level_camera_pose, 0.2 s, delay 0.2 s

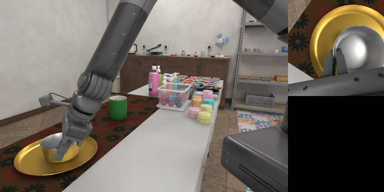R -233 294 469, -49 87 -4, -37 -16 92, 6. Camera 1025, 0 26 97, 100 -1 0
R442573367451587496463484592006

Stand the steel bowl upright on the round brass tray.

R442573367451587496463484592032
